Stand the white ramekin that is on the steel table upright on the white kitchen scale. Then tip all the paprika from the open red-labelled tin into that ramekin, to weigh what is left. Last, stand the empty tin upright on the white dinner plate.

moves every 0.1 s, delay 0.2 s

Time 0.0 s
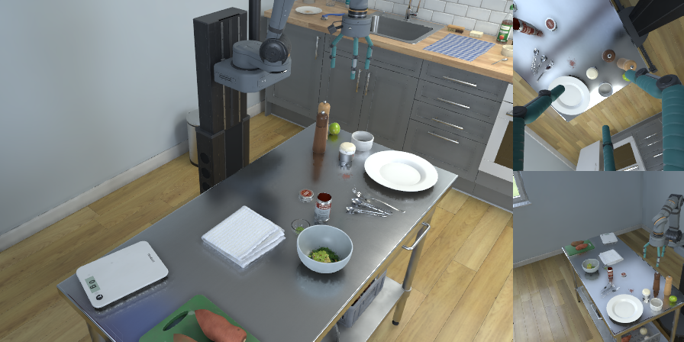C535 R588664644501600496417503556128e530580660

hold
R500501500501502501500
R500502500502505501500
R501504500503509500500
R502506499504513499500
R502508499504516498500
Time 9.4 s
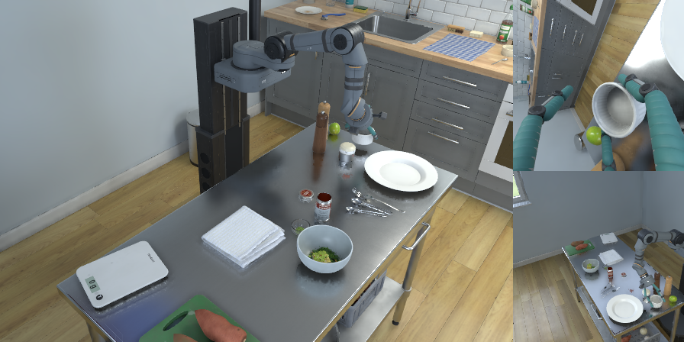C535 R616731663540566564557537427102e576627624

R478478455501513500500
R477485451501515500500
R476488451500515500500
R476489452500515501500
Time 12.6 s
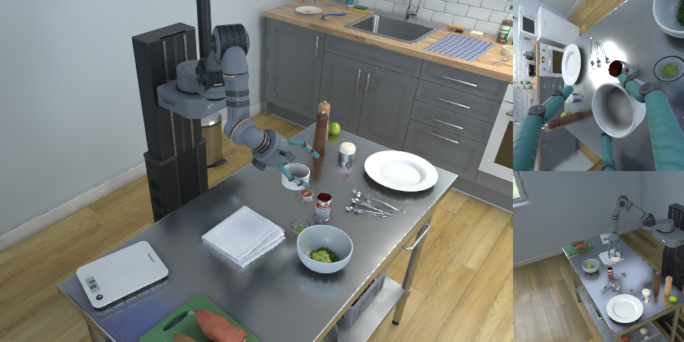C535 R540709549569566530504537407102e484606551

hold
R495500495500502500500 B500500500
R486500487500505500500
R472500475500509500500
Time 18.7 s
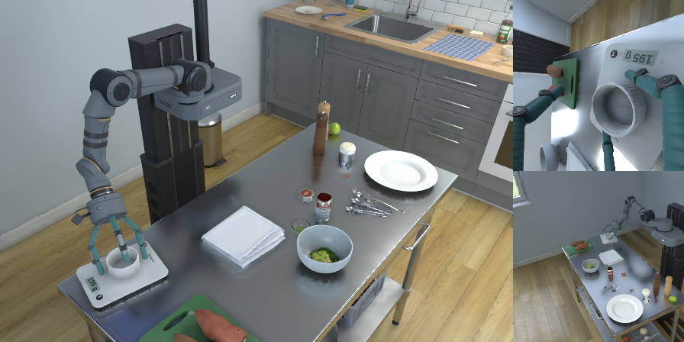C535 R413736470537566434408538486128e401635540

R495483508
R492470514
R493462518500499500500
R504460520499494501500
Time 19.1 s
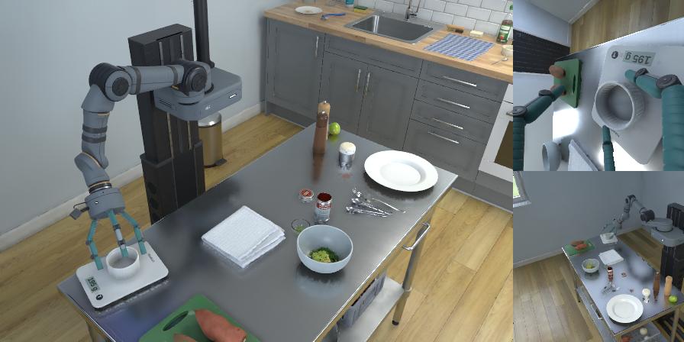C535 R411732472537566434408538486128e401632541

R520464518498489503500
R535476511496486505500
R545489505495483506460
R550495502495481506460
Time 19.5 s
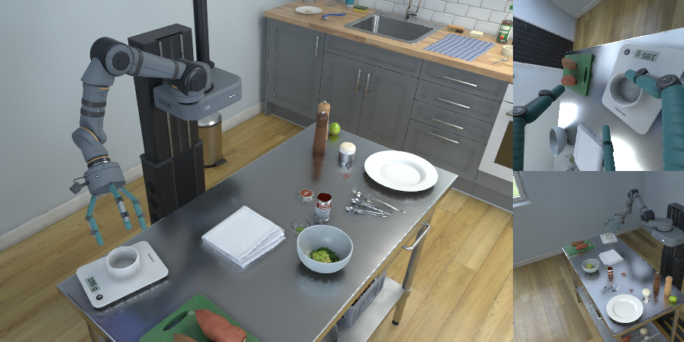C535 R415715480541565436409533476128e403616548

R549496502495482505460
R549496503495482505460
R549496504494482505467
R548495506494483505500
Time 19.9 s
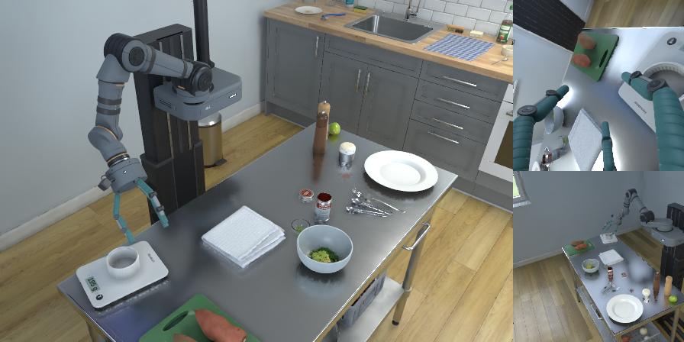C535 R436713482551565443416523451111e413613547

R547495508494483505500
R546496510494483504500
R545496513494483504500
R544496516493482504500
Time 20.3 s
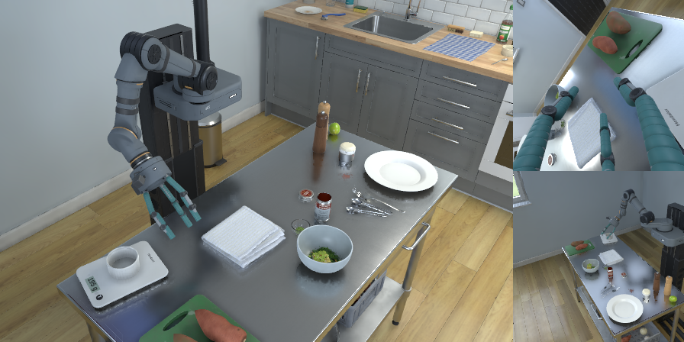C535 R457711485559565452430511429083e424611544

R544496519493482504500
R543496522493483504500
R542496524493483504500
R542496527493483503500
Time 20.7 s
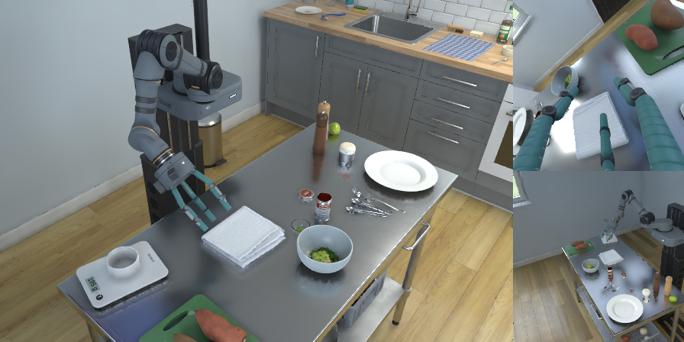C535 R478709493567564463454497411082e438608545

R542496530494482503500
R540496533493482503500
R539497536493482503500
R538497538493483502500
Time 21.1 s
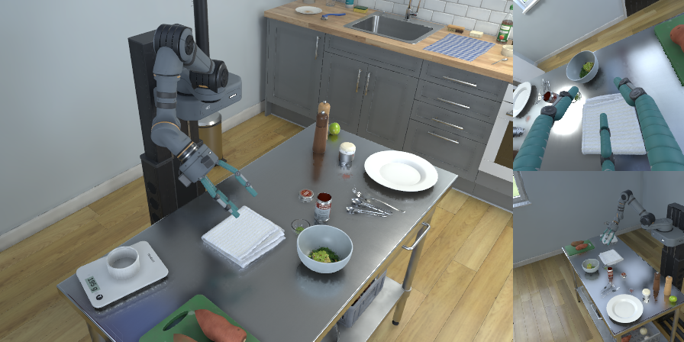C535 R496707506572565474479485403082e449605547

R539496540493483502500
R538496540493483502500
R538497540493482502500
R538497540493482501500
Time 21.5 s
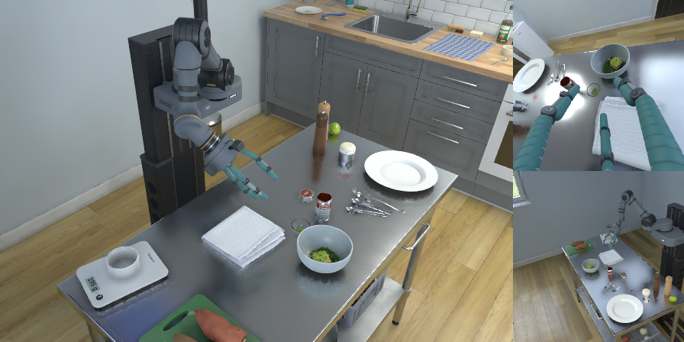C535 R511706521574565484501475403082e457602551

R537500538493483501500
R536511532494486500500
R532521523496490500500
R522524511498495500500
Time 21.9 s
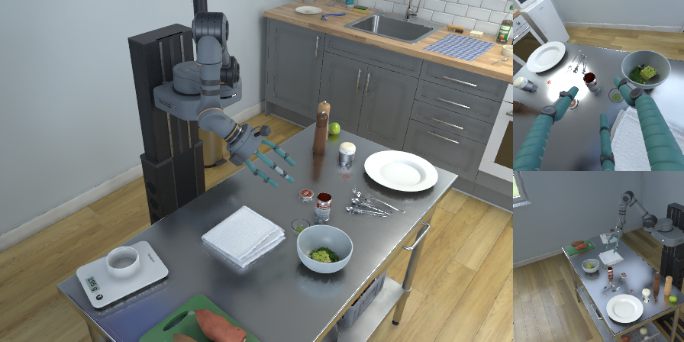C535 R527706538575566496526464410083e470600557

R512519502
R504510500
R500503500
hold
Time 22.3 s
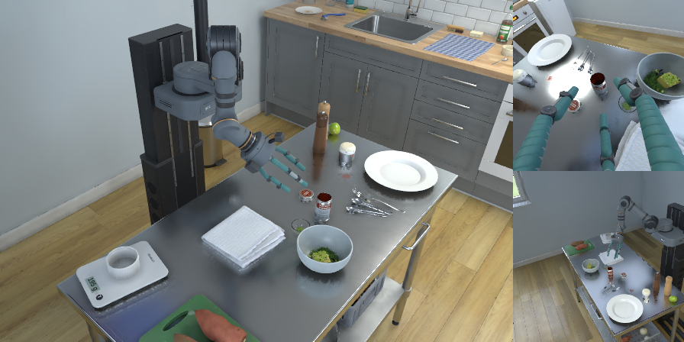C535 R536715543576565499532462413083e478608554

hold
R505506500
R511514500
R519524501
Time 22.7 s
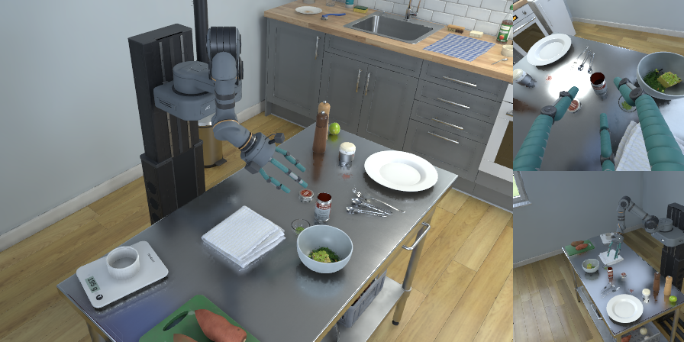C535 R536716543576565499532462413082e479609553

R523529500e521528488
R522528500
R517523500
R514517500
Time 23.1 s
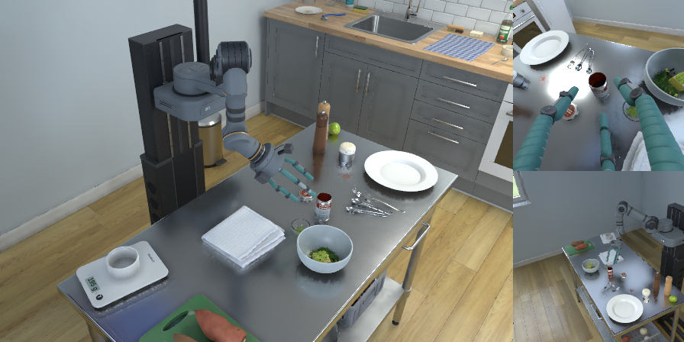C535 R544726543576565499532462413083e485617550

R512514501
R512513500
R513513499
R512512500
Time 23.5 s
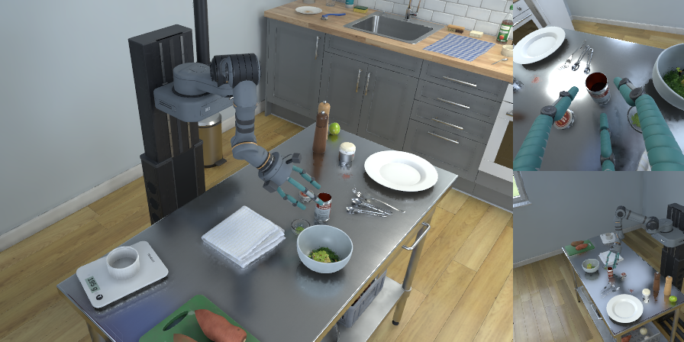C535 R550733543576565499532462413082e492625549

R510511500
R506506500
hold
hold
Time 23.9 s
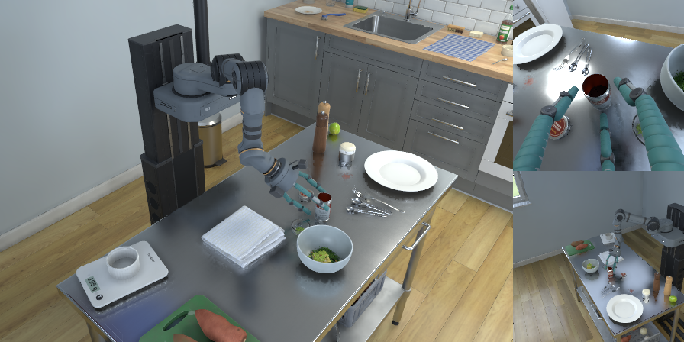C535 R555738543576565499532462413083e497631549

R499500500500500500466
hold
hold
hold
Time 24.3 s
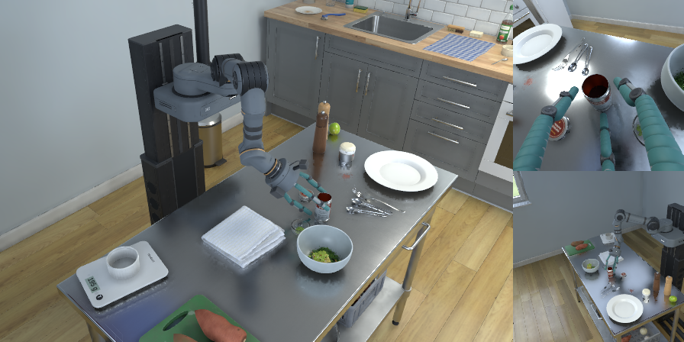C535 R555738543576565499532462413080e497631549

hold
hold
hold
hold
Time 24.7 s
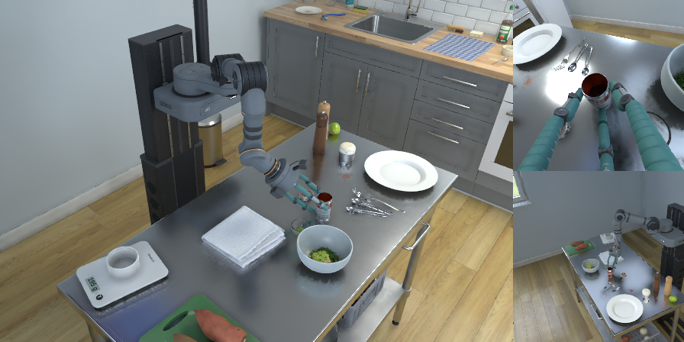C535 R555738543576565499532462413058e497631549

hold
hold
hold
hold
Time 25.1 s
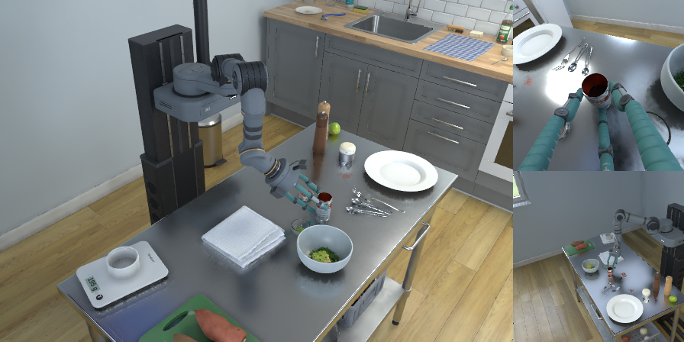C535 R555738543576565499532462413057e497631549

R500491500
R499480500
R495466498501502500500
R489458495503504500500
R477462489506509500500
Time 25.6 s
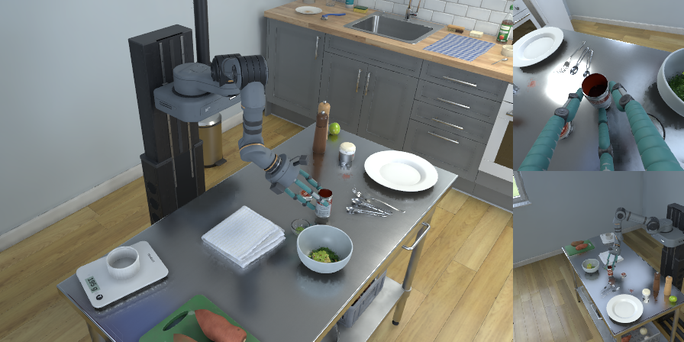C535 R554730543575566498531462413057e496623551

R466473483508514500500
R460484480509516500500
R458491480509517500500
R459494481509517500500
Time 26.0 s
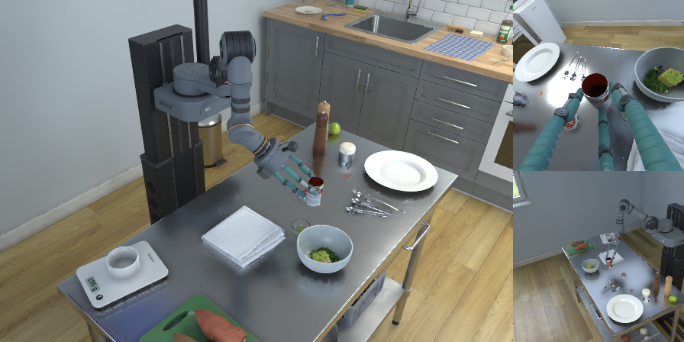C535 R541717536574567491514472405057e484610554

R458494480509517500500
R458494480508517500500
R459494480508517499500
R459494481509517499500
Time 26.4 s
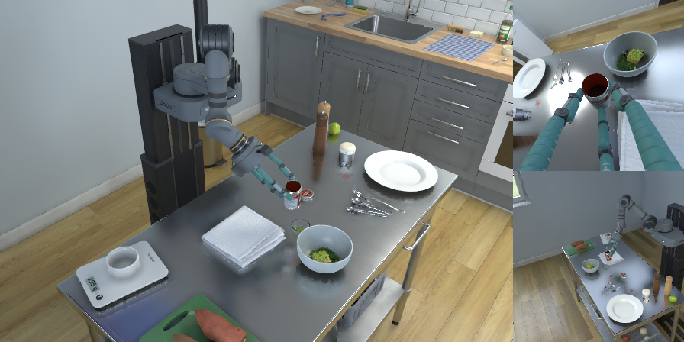C535 R525715529571568482491484402057e474607553

R458495480509517499500
R458495480508518498500
R459495481508518498500
R459495481507518498500
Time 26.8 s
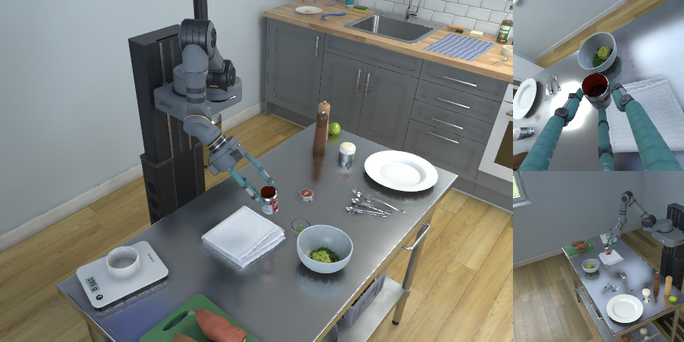C535 R507713520566570473466497406057e461603552

R458496480507517498500
R458497480507517497500
R459497480507518496500
R459497480507518496500
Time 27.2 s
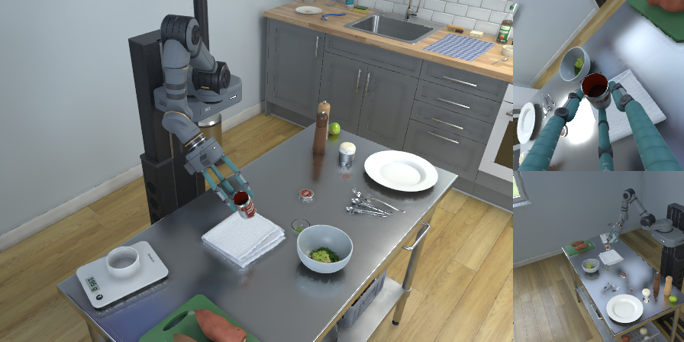C535 R489711511560571465442508419057e450601552

R458498481507518496500
R458498481507518496500
R458499481506518496500
R459499481506517496500
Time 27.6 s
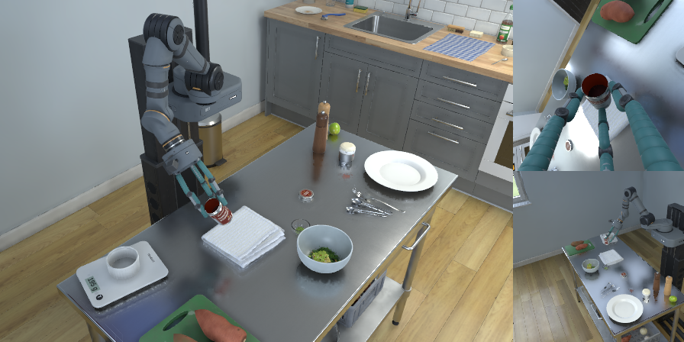C535 R468710502553572456422522442057e437601552

R459499481506518495500
R458499481505518495500
R458499481505518495500
R458499481505518495500
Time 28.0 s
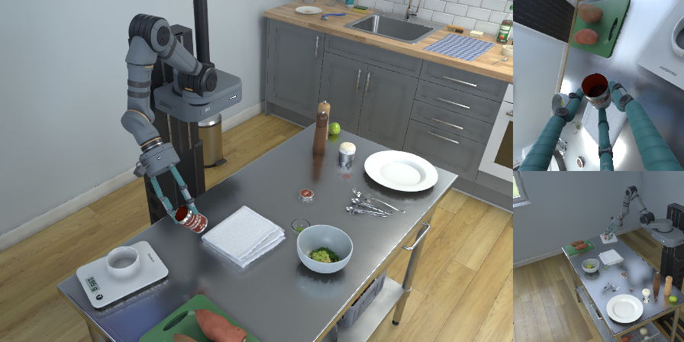C535 R452709494547573450412532463057e430601552

R459500481504518494500
R461501482504518494500
R465503484505517493500
R471508487505517492500
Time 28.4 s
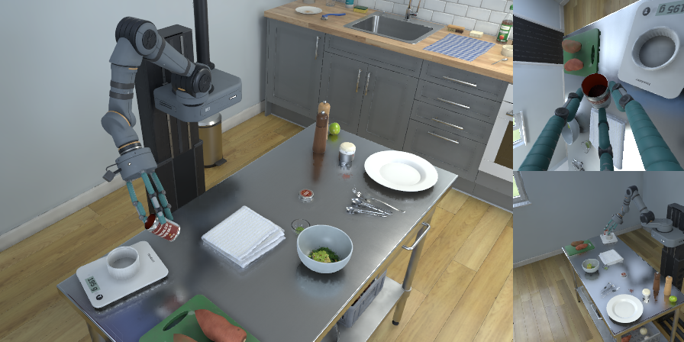C535 R434709486539573444410541490057e421603551

R478513490505517491500
R487517494505516491500
R493519497505514491500
R497516498504510493500
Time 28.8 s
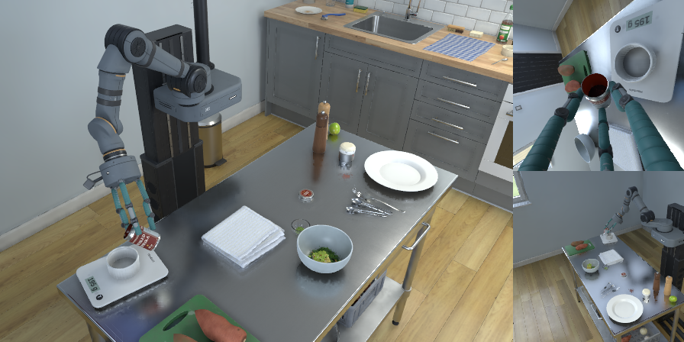C535 R423714481534573441416552516057e414607549

R499511500503507495500
R500506501
hold
R501500500
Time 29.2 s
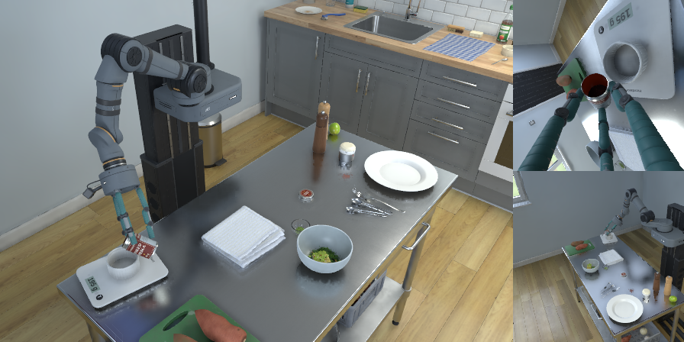C535 R422720480533573440425559530057e411613546

R501500500501500500500
R500500500
hold
hold
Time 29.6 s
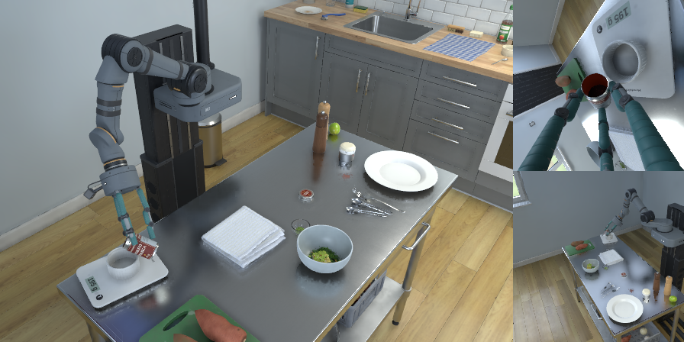C535 R422720480533574441425558531057e412613545

R500499499501502498500
R500500498502505496500
R499500497504508493500
R499500496505511491500
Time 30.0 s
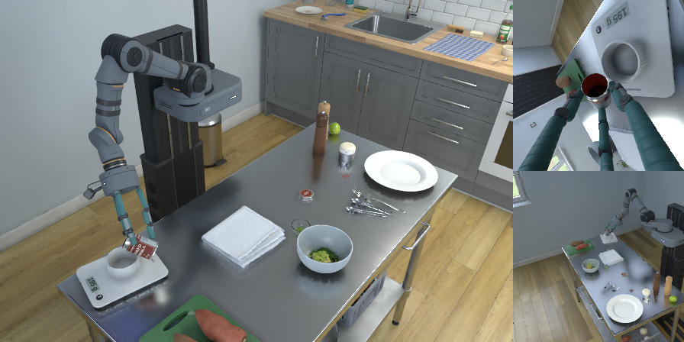C535 R422720480533574441428560534057e411613545

R498500495506513490500
R499500495506514489500
R499500495506514489500
R499500495506514489500
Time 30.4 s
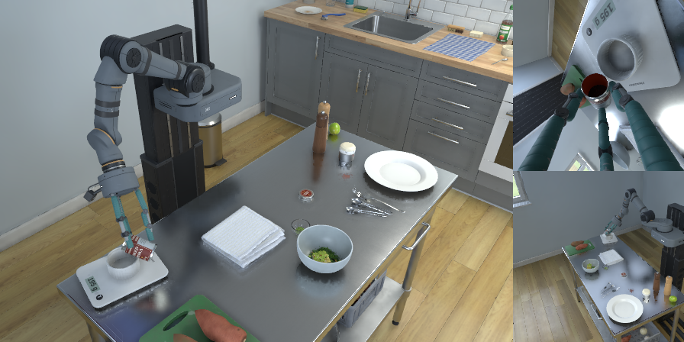C535 R421720478533574441443565550057e411613544

R498500495506514489500
R497499495505514488500
R497499495504514487500
R496499496504513488500
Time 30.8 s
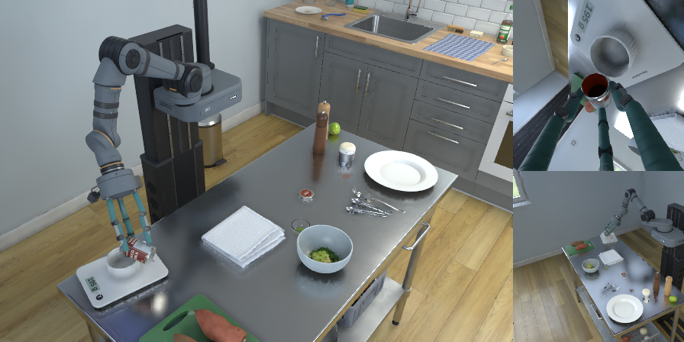C535 R421720475534573441470568567057e410614543

R496499496504513487500
R496499495504514487500
R496498495503514487500
R496498496502513486500
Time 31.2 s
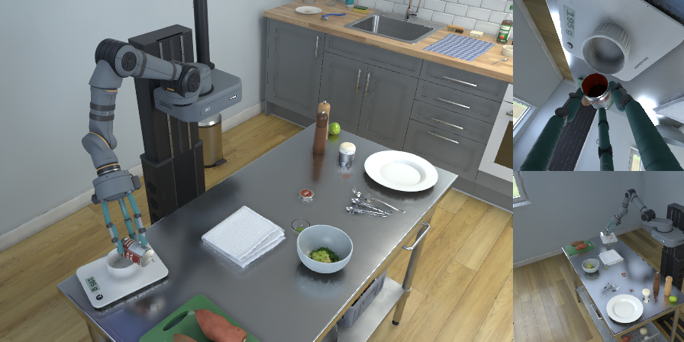C535 R419720473535571438498566575057e407616543

R496499498501512486500
R495499498501511485500
R494498498500511485500
R494498498499510485500
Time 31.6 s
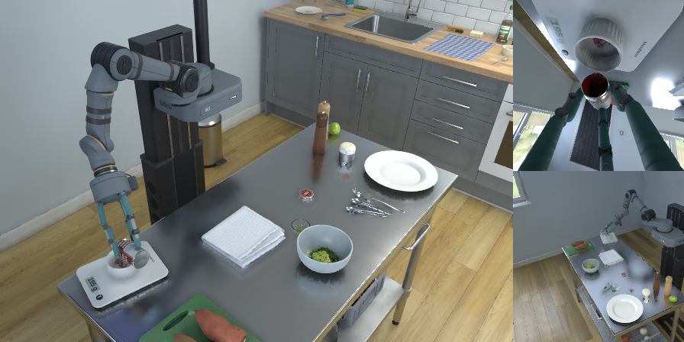C535 R417719472538565434526562574057e403618543

R495499499498508487500
R496499500497505489500
R497499501497504491500
R496499502496504491500
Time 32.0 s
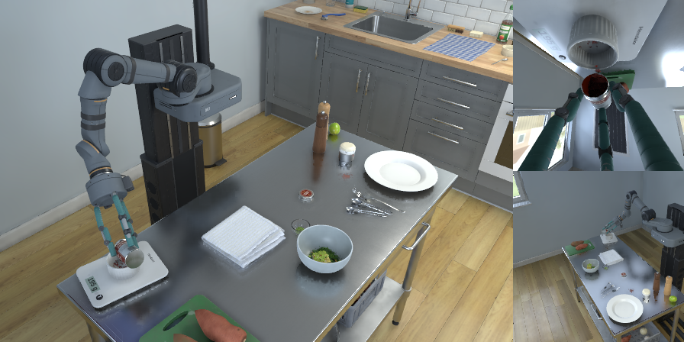C535 R415719471541555427546556569057e397623543

R496498502495503491500
R496498502495503490500
R497498502495502491500
R497498502494502492500
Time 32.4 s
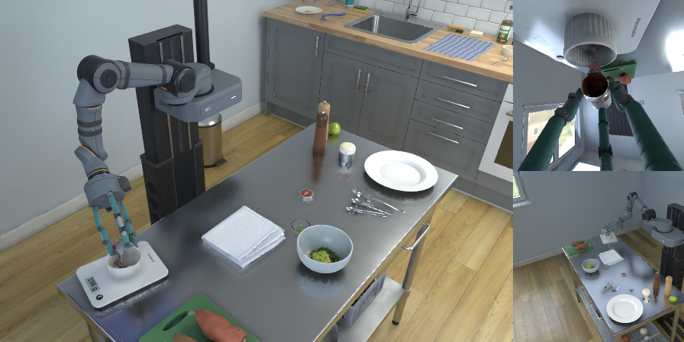C535 R414718472544546423556554563057e393627543

R498498502494501492500
R498499503494501493500
R498499503494501494500
R497498503494501494500
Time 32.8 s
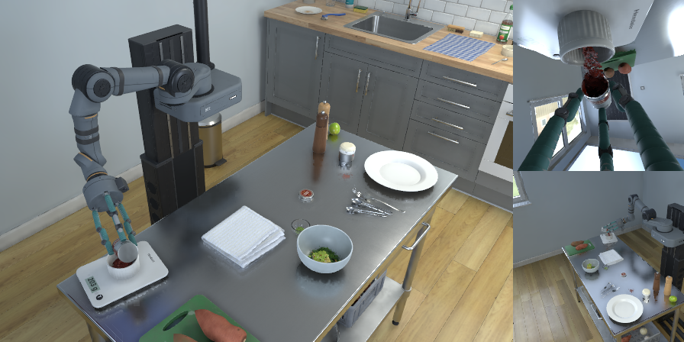C535 R412718473547534418564551558057e388634544

R498498503494500494500
R497498503493500495500
R498497503492500495500
R498496504492500494500
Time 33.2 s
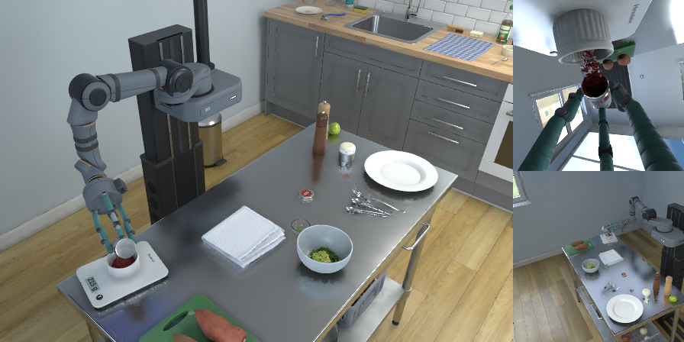C535 R411717474548522415569550552056e384642545

R497494505491500493500
R497493505489500493500
R497493505488500493500
R497493505488500494500
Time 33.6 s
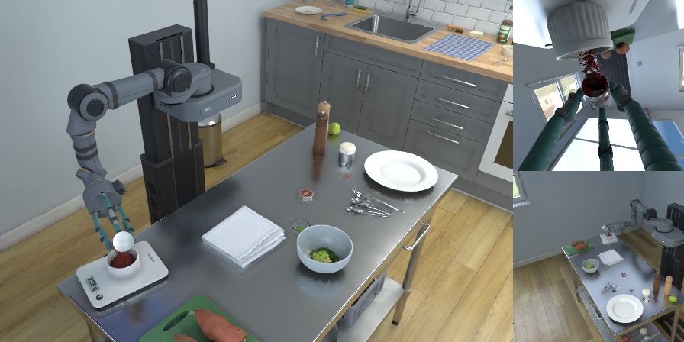C535 R410715476549506413574550546056e380650547

R497494505490500495500
R498495504493500496500
R499497502496500497500
hold
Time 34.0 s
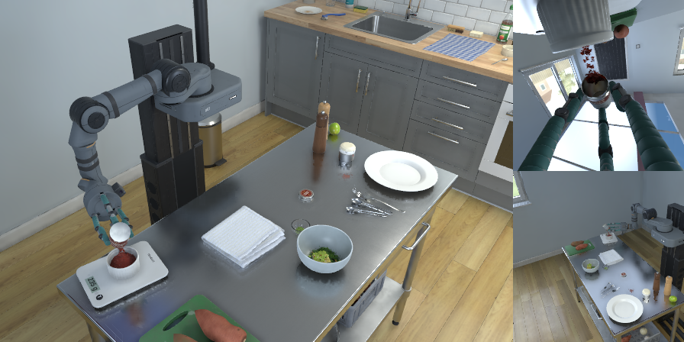C535 R409712478549488414578550538056e379661548

hold
hold
hold
hold
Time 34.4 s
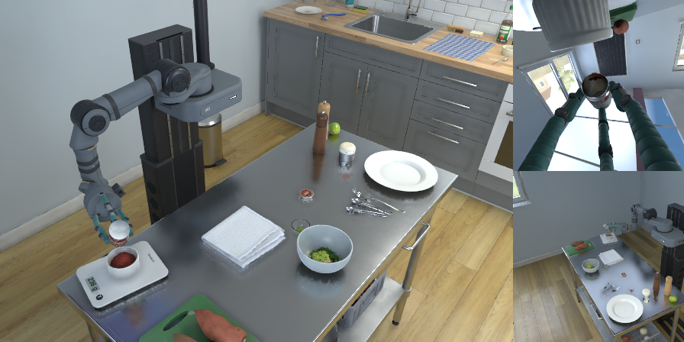C535 R409711478549486414579550537056e379664548

hold
hold
hold
hold
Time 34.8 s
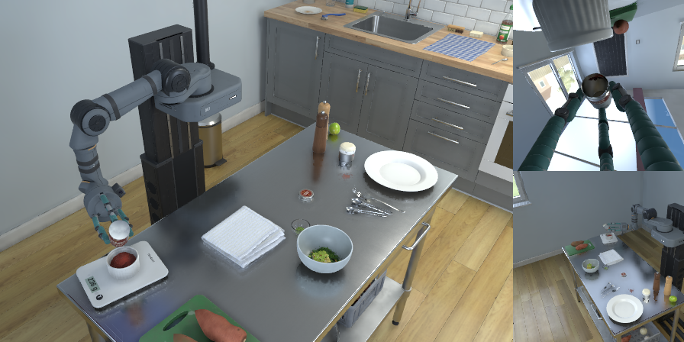C535 R409711478549486414579550537056e379664548

R505486492
R508476487
R503494497
R495515509
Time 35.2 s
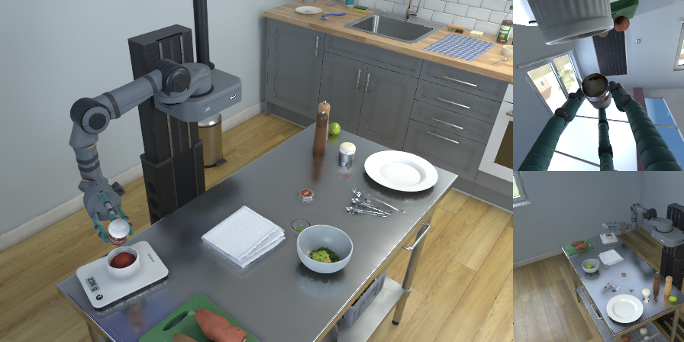C535 R410708476549486414579550537056e380662547

R496505503
R504486492
R504496497501500501500
R497517510
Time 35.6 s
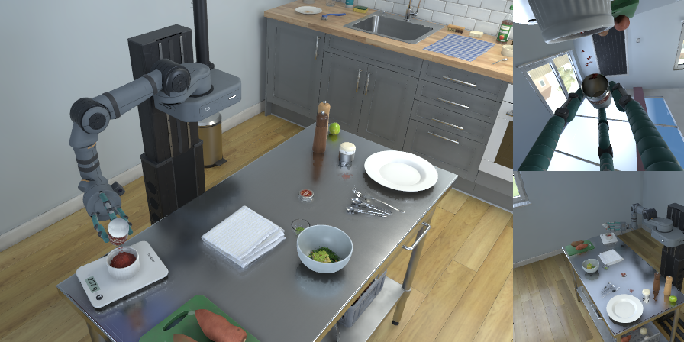C535 R410706476549486414579550537056e381659546

R492518511
hold
R501501500
hold
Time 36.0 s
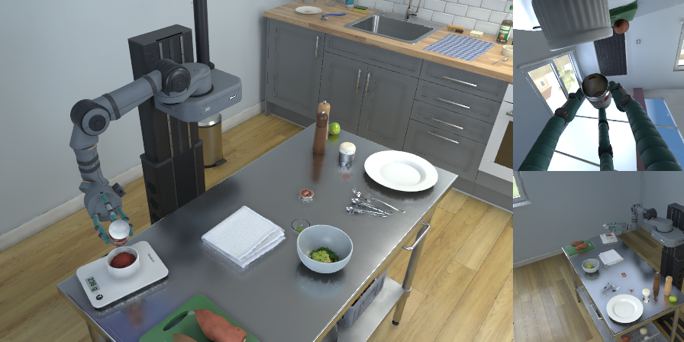C535 R408711479549485414579550536056e379664548

hold
hold
R498500500
R498500500
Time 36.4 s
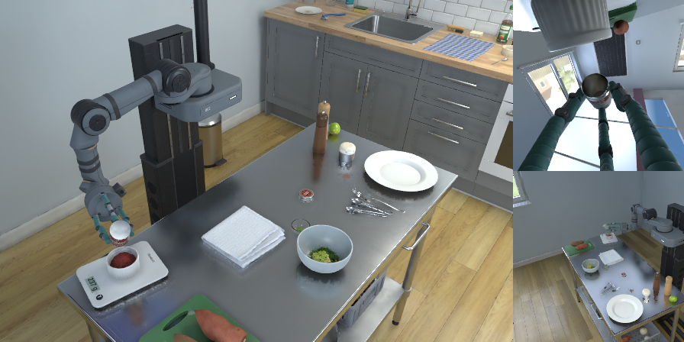C535 R409711478549486414579550537056e379663548

hold
hold
hold
R500498500501500503500
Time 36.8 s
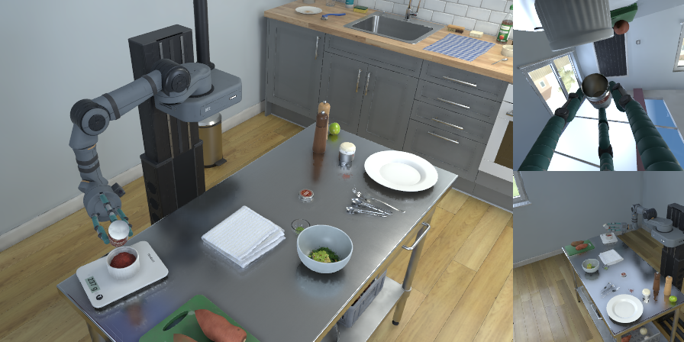C535 R408711478549486414579550537056e379663549

R501495500503500506500
R501490500506500510500
R500487500508500513500
R500486501509500515500
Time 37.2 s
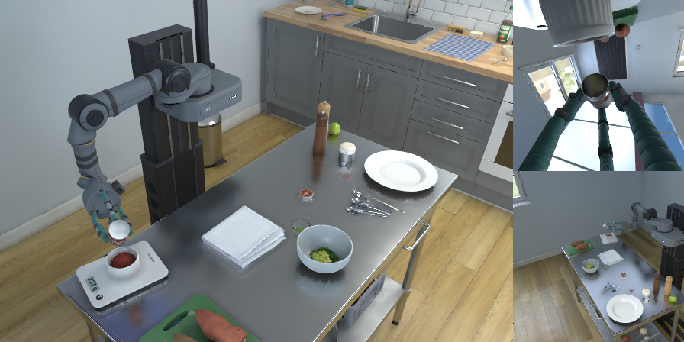C535 R408710478549492413576553538056e378660549

R502486501509499516500
R507487502508497517500
R513489504506494517500
R524493507503492516500
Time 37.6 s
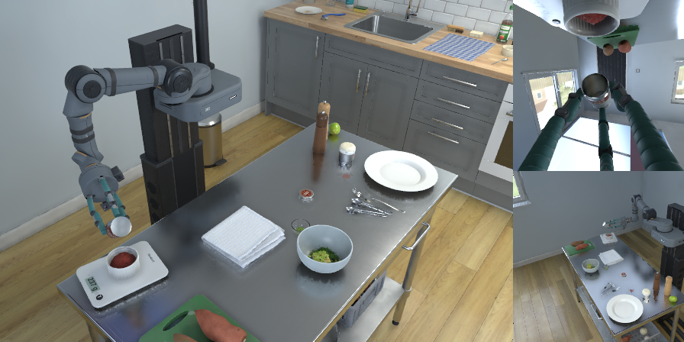C535 R409704479549515414562564546056e380638550

R533497510500490516500
R542500512497488514500e518485493
R545502513495486513500
R544502514494486512500
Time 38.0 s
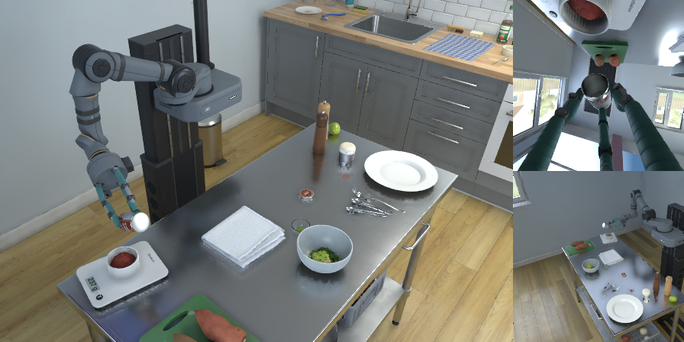C535 R420701482553530421538575554056e389622550

R545502514494486512500
R546503514494486512500
R545503514493485511500
R544503514493485511500
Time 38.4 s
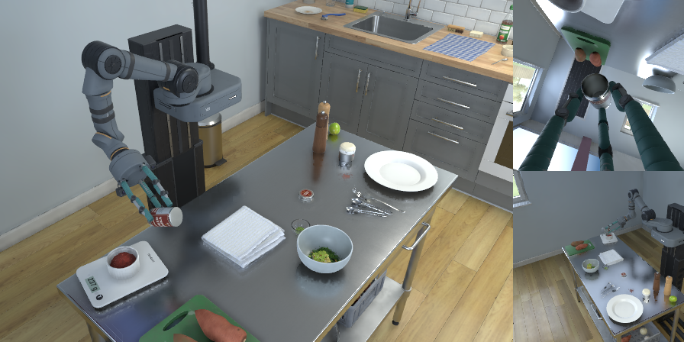C535 R440703489562535430511585552056e397619547

R543503514493486511500
R544502514493486510500
R544502514492485509500
R544503514492485509500
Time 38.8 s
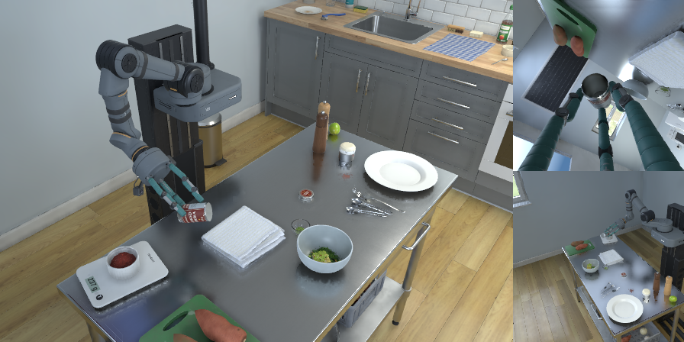C535 R459704495570539440486589542056e408616543

R543503514492486509500
R543502514492486509500
R543502514491485509500
R543503514491485509500
